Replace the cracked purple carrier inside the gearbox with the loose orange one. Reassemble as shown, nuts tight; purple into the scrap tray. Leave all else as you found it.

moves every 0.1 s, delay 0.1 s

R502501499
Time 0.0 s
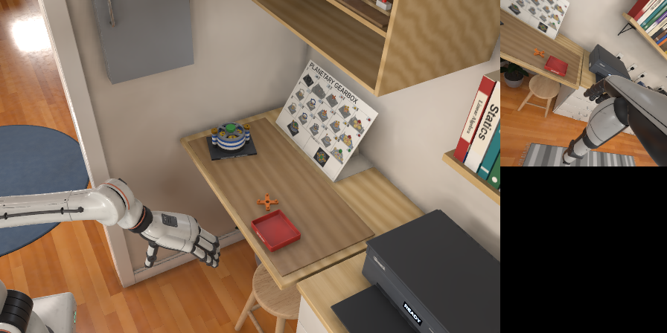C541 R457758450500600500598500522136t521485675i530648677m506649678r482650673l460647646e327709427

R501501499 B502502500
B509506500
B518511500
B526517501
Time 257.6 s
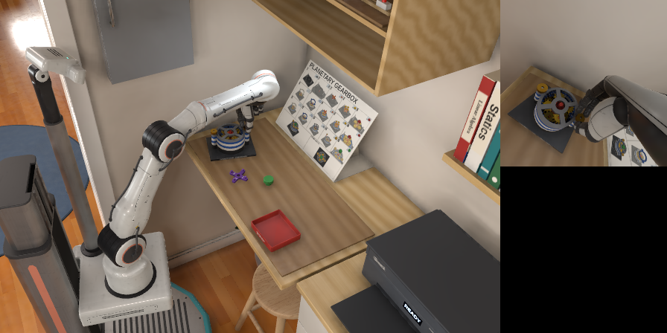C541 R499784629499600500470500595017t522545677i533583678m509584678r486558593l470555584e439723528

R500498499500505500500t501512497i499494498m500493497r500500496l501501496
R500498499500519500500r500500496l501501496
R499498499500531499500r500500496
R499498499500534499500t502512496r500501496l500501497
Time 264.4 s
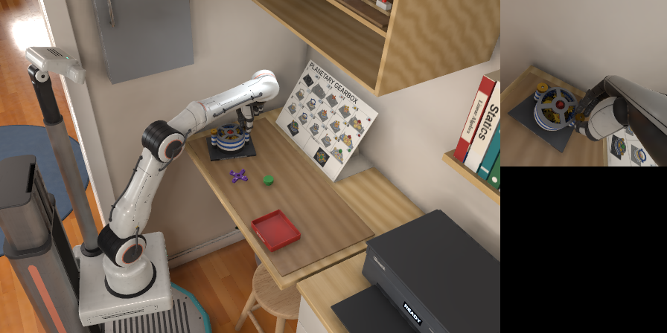C541 R499784629500600500470500595016t522546677i534583679m509585678r486557594l470556584e439723528

Rt501512497i499494498m500497498r500500496l500500497
Rt501518495i498490497m500494496l501500496
Rt501513497i499493498m500495498r500500496
R499499500500504500500t501511497i499493498r500500496l501501496
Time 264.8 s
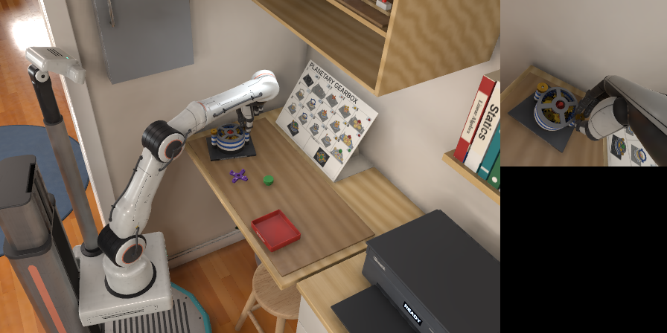C541 R499784629500600500470500595010t522550676i534581678m509582677r486557591l470556582e439723528

R500499500500517500500r500500496
R499499500501530500500t501513496r500501496l500501497
R499499499501534500500t502515495i498492497m500495498r500501496l500501497
R500499499501533499500t505519494m499493497r500501496l500501497
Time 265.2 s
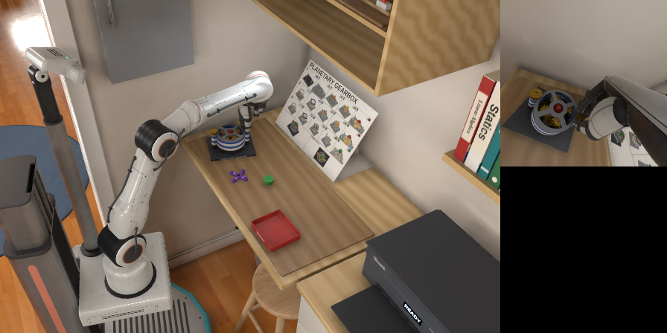C541 R499784629499600499494501600011t519549676i534580678m509583677r486557586l470557578e433719524

R501499500500530498500t508518494m499491496r499501496l500501497
R501499499500529498500t511518495r499501497l500501497
R502499499501527499500t514519495m500489496r499501497
R500499499500491500500t516519495r500502498l500501498
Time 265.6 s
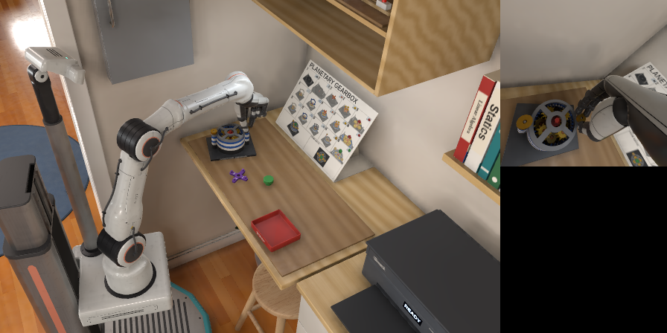C541 R498784629499600500540501591012t513549675i535579677m509585678r486558582l470558574e424714518

Rt517519495m499488495l500501499
R501500499r500502499
Rt514520494i497491497
hold
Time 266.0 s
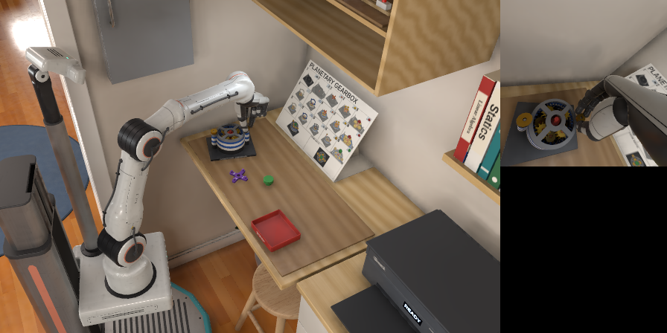C541 R499784629499600499533501595013t516548676i535580678m509585678r486560580l469559572e425714519

Rt509512497i498495498m500494497
Rt501502500i500499500m500499500
Rt500499500i500501500m500501500
Rt500499500i500502500m500501500
R500500499t501498500i500503500m500502500
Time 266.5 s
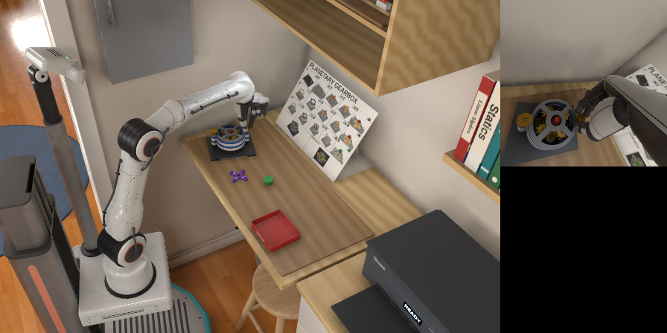C541 R498784629499600499533501594016t515546676i535581678m509586678r486561579l469560572e425714519

Rt501498500i500503500m500503500
Rt503493500i500510500m500507500r500498503l501498503
Rt505488500i499517499m500512500r500499505l500498505
Rt504487500i499517500m500513500r500496507l501497508
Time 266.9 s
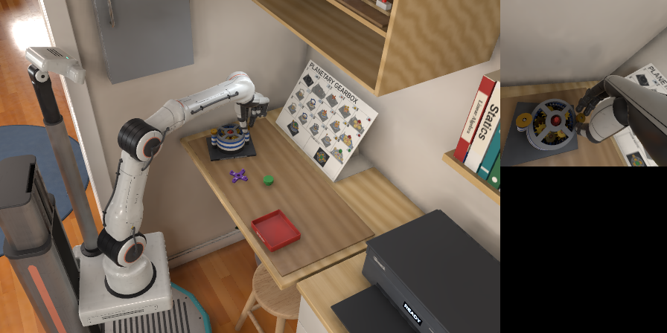C541 R499784629499600499533501594027t517541676i535588678m509591678r486559581l469558574e425714519

Rt503492500i499510500m500508500r500498507
Rr500499504l500499503
Rr500500503l500500502
Rr500500503l500500502
Rr500500503l501499503
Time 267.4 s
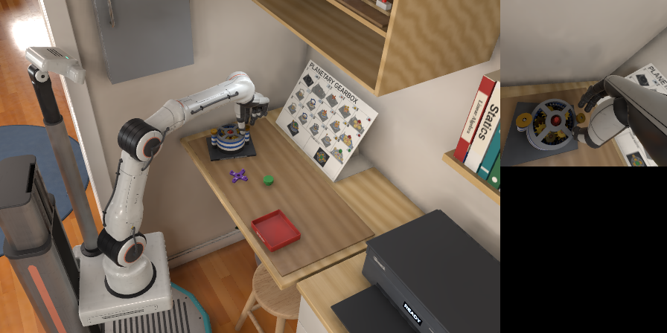C541 R499784629499600499533501594049t521531676i534602678m509602678r486557589l469556581e425714519

R499495499r500500503l501500503
R500485498r500500503
R503480490500501500500l500500501
R510487472500503499500
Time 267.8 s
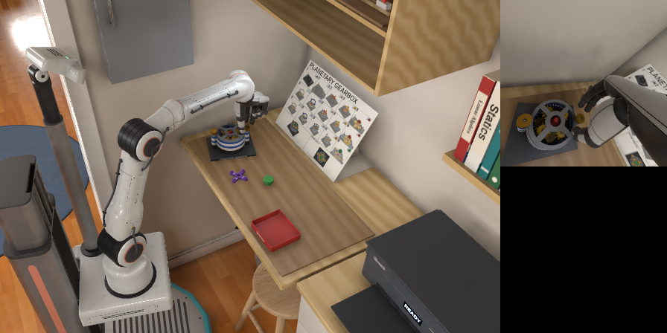C541 R499782629498600499533501594049t521531676i534602678m509602678r486557593l470556584e425714519

R515498457501505499500
R517506451501505500500
R518512450500505500500
R518515451499506500500
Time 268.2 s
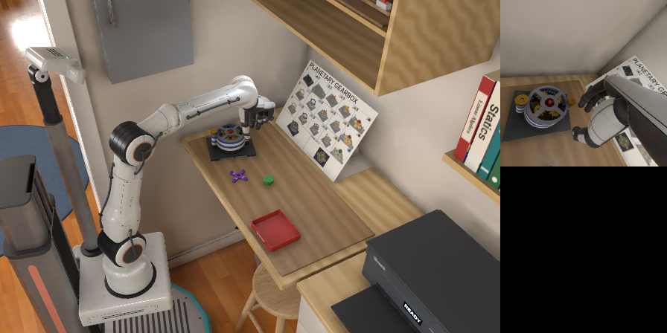C541 R505780613499600501539499592049t521531676i534602678m509602678r486557594l470555584e421711510

R518516450499506500500
R518517450499505500500
R518517452499505500500
R517517454499505500500
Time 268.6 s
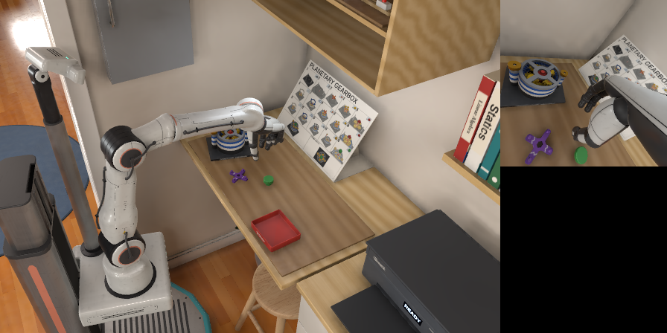C541 R513787591499600501547499588049t521531676i534602678m509602678r486557594l470555584e416710503

R514516461499504500500
R509515474498503500500
R504512487
R501507495
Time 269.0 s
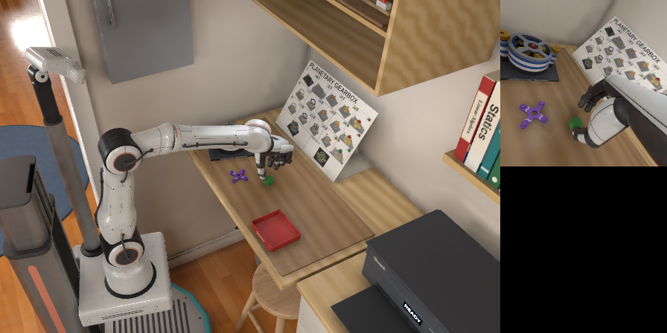C541 R519796574499600501552500585049t521531676i534602678m509602678r486557594l470555584e416709500

hold
hold
hold
hold
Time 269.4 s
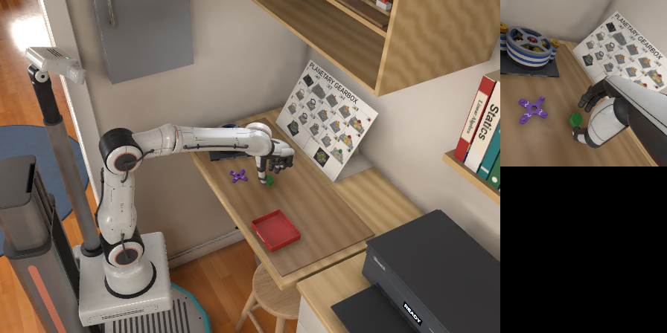C541 R519797574499600500552500585049t521531676i534602678m509602678r486557594l470555584e416709500

hold
R499499500
hold
hold
R499505499
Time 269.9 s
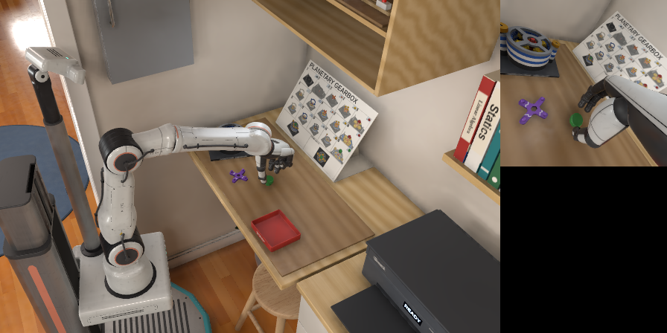C541 R519797574499600500552501585049t521531676i534602678m509602678r486557594l470555584e416709500

R499511499
R499513499
R499510499501500499500
R499506499
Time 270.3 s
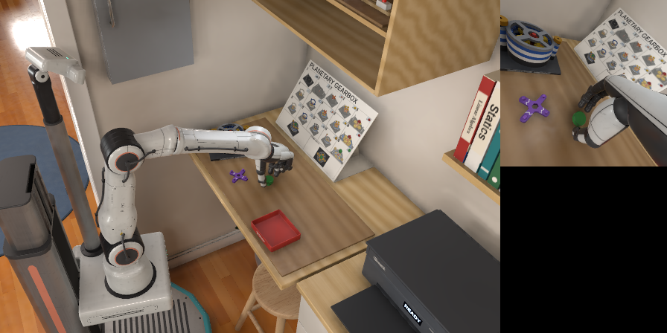C541 R519801574499600500552501585049t521531676i534602678m509602678r486557594l470555584e417709501

hold
hold
Rt500503500i500498500m500497500
Rt500505500i500495500m500495500
Rm500495500
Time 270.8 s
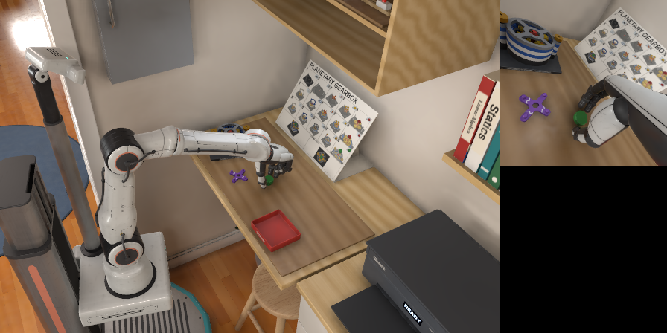C541 R519802574500600500552500585047t521532676i534601678m509600678r486557594l470555584e417709500

Rt500504500i500495500m500495500
Rt500504500i500495500m500495500
Ri500495500m500495500
Rt500504500i500495500m500494500
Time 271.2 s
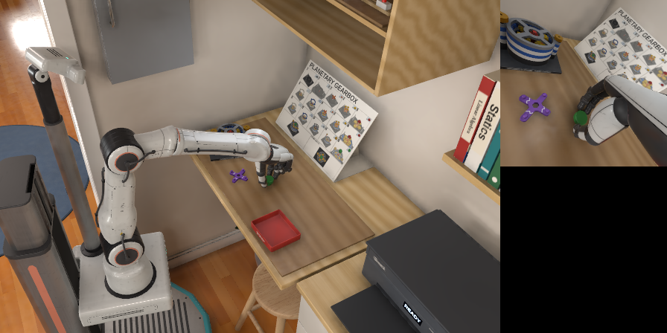C541 R519802574500600500552500585034t521538677i534594678m509593678r486557594l470555584e417709500

Rt500504500i500495500m500495500
Rt500499500i500495500m500499499
Rt500502500i499499500m500498499
Rt501507498i499499499m500497498r500501498l501500498
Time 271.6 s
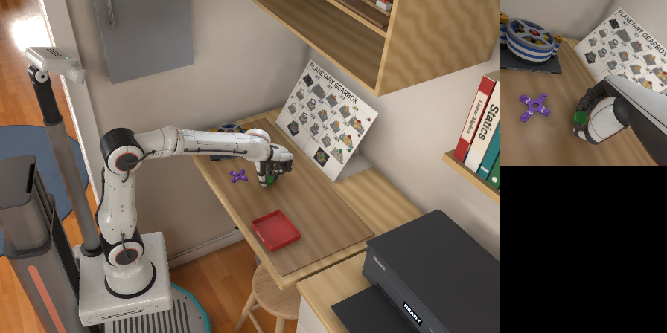C541 R519802574500600500552500585031t521538677i534589678m509590678r486557594l470555584e416709500

Rt501509498r500500496l501501496
Ri500498499m500497499r500500496
Ri500496499m500496499r500500496l501501496
Rr500500496l501501497
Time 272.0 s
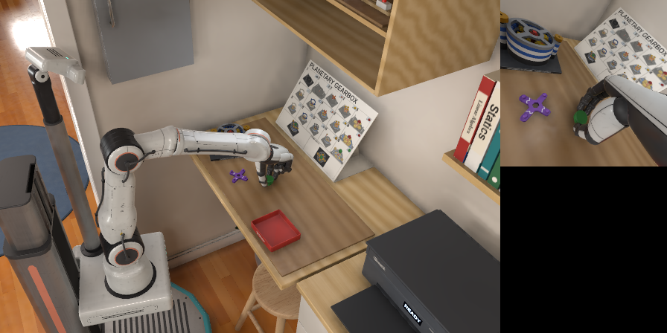C541 R519802574500600500552500585029t522540676i534591678m509590678r486557590l470556581e417709500

Rt500507499m500495499r500500496l500501497
Rr500501496l500501497
R499498500r500501496l500501497
R498491502
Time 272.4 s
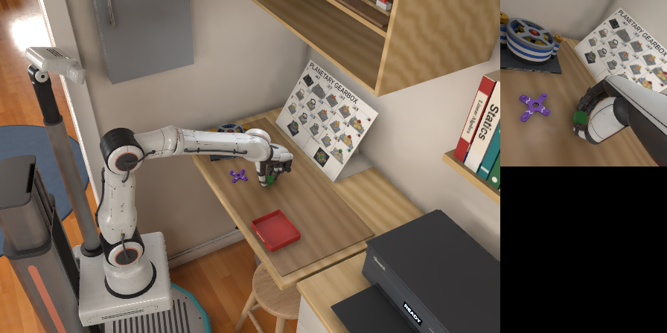C541 R519802574500600500552500585029t522539677i534590678m509590678r486558585l470558577e416709500

R495483505500499500500t500508498r499501496l500501497
R488478516500498500500t500509498l500501497
R480478527500497500500r499502498
R476479534500496500500r500502499
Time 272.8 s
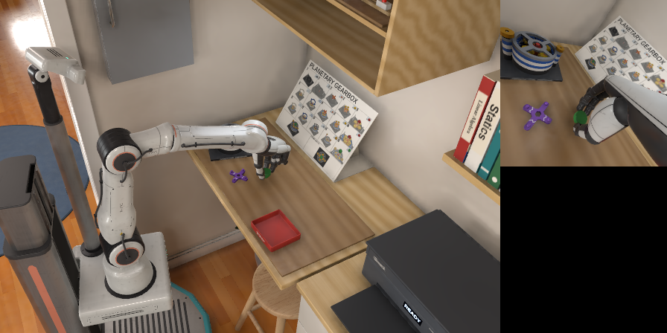C541 R515795579500600500551500586029t521540677i534590678m509590678r486558581l469559573e415709500

R474480537500496500500t500510498i499496499m500495498r500502499l500500499
R473481538501496501500r500502499
R473481537501495501500
R474482536501495500500
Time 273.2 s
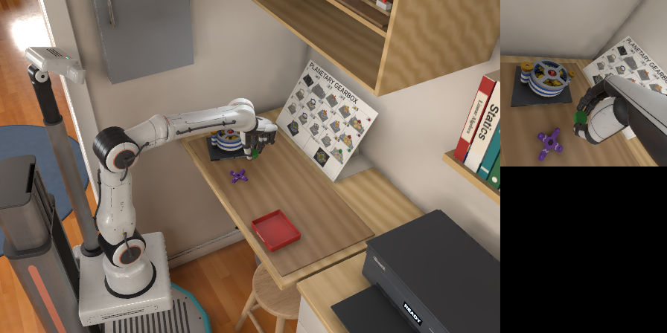C541 R504787596500600500545500589029t521540677i534590678m509590678r486561580l469559572e413709501

R474483537501496500500
R473485538501496500500
R473488538501495501500
R474492536501495501500
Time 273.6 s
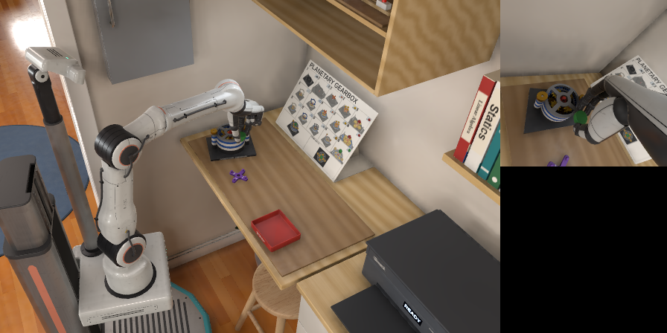C541 R492780613500600499539500592029t521540677i534590678m509590678r486561579l469559572e413709505

R477496532502496500500
R483502522502497500500
R490506511
R497505504
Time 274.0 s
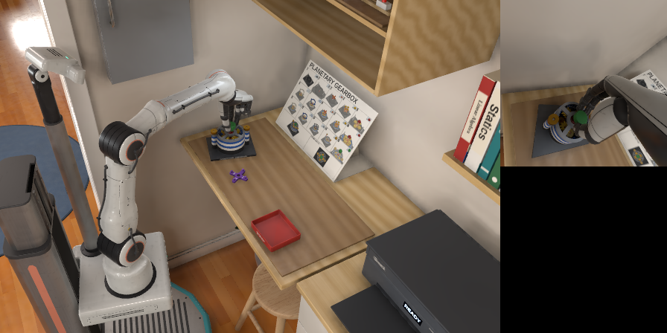C541 R484780625500600500534500594029t521540677i534590678m509590678r486561579l469559572e415710510

hold
hold
hold
R499499499
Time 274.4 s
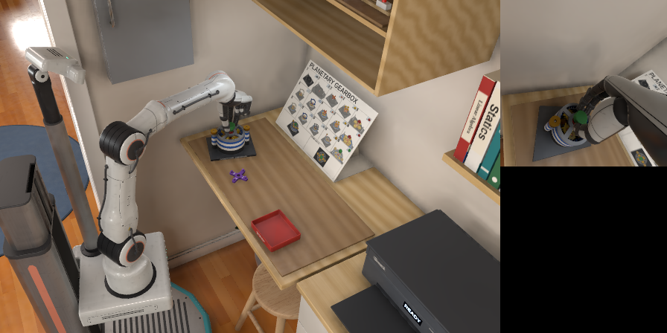C541 R483781626500600501534499594029t521540677i534590678m509590678r486561579l469559572e415710510

hold
R500499498500499499500
R500500498500498498500
R500501498500498498500
R499502498
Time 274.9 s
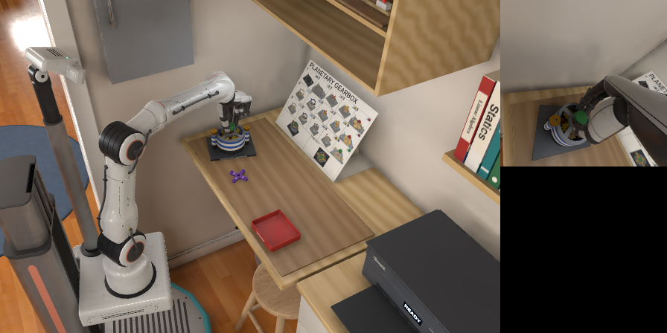C541 R483781626502600501532499595029t521540677i534590678m509590678r486561579l469559572e415710510

R499503499
R500503499
R500503499
R500503499
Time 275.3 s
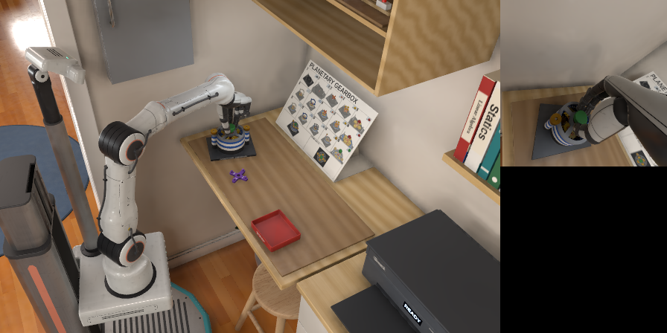C541 R483783626502600501532499595029t521540677i534590678m509590678r486561579l469559572e415710510

R499504499
R500499499
R499498499
hold
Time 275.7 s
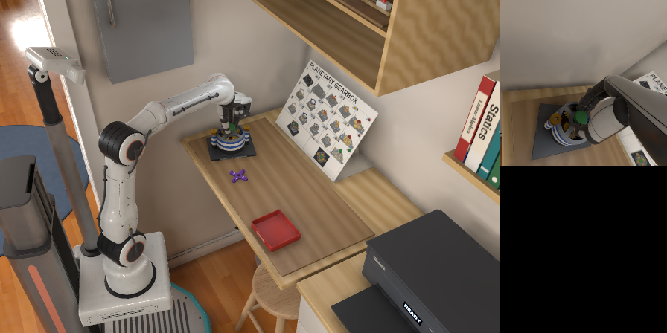C541 R483783626502600501532499595029t521540677i534590678m509590678r486561579l469559572e415710510

hold
hold
hold
R499494499
R499489499
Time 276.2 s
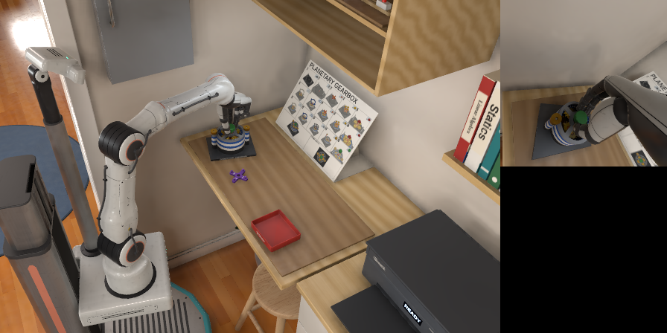C541 R483783626502600501532499595029t521540677i534590678m509590678r486561579l469559572e415710510

R500491499t501511497
hold
hold
hold
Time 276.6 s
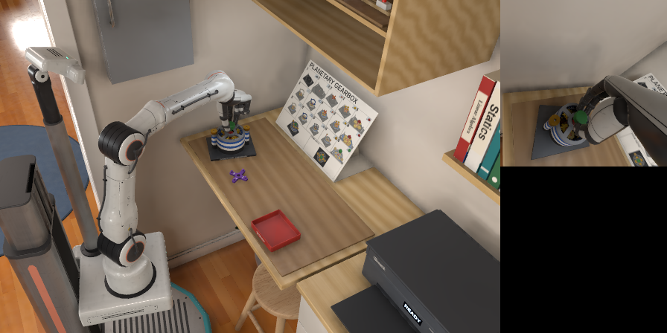C541 R483780626502600501532499595028t521540676i534590678m509590678r486561579l469559572e415710509

hold
hold
hold
R500499498
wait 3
R499500499500500499500
R499500499500500497500
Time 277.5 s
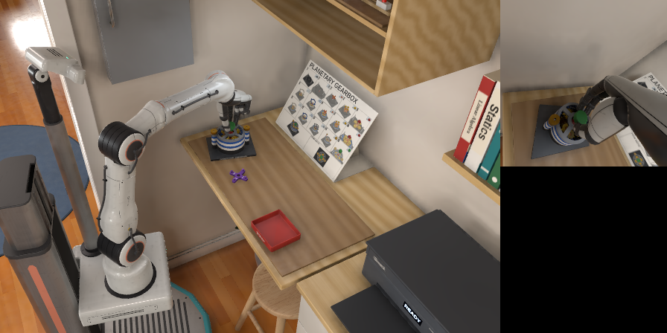C541 R483780626502600501532499595028t521540676i534590678m509590678r486561579l469559572e415710509

R499501499
R499502499
R500504499
R500504499
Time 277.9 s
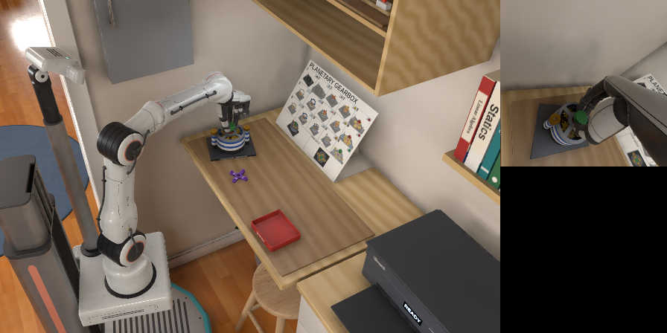C541 R483781626505600501532498595028t521540676i534590678m509590678r486561579l469559572e414710509

R499504499
R499504499
R500503499
R500501499
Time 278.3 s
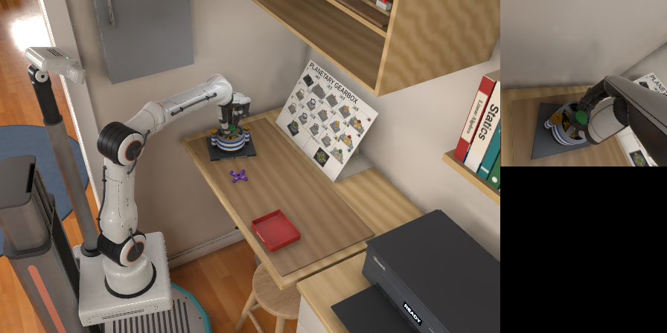C541 R483783626505600501532498595028t521540676i534590678m509590678r486561579l469559572e414710509

hold
hold
hold
hold
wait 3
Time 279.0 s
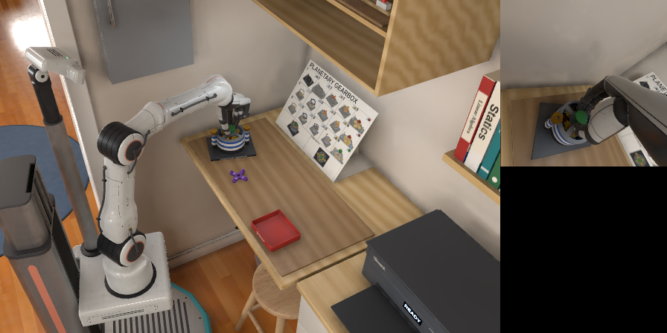C541 R483784626505600501532498595028t521540676i534590678m509590678r486561579l469559572e414710509

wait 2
Rt500506499i500497499m500497499
Rt500501500i500499500m500499500
Rt500499500i500501500m500501500
Rt500499500i500502500m500502500
Rt500498500i500503500m500502500
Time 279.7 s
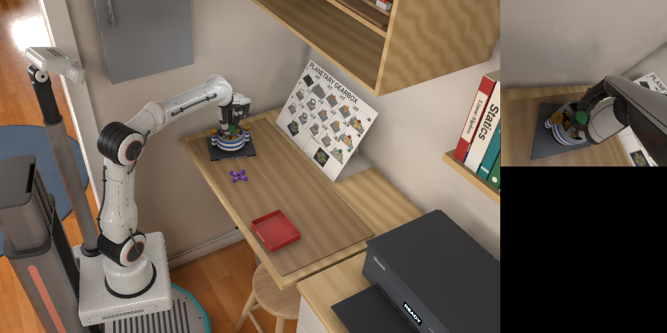C541 R483784626505600501532498595030t521539677i534591678m509591678r486561579l469559572e414710509

Rt500498500i500503500m500503500
Rt500493500i500507500m500509500r500498503l501498503
Ri500508500m500509500r500496505l500498504
Rr500497509l501497508
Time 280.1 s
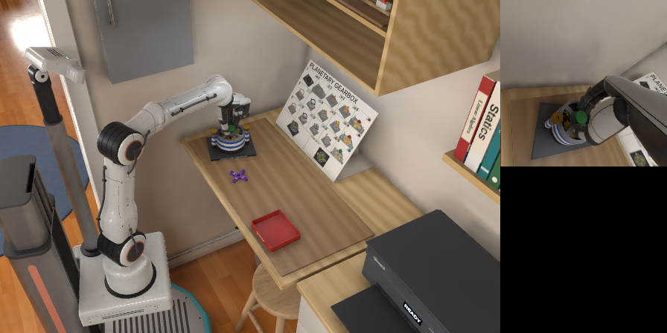C541 R483784626505600501532498595038t521536677i534595678m509595678r486561580l469559572e414710509

Rr500499506l500499506
Rr500500504l501499504
Rr500500503l501500502
Rr500500503l501500502
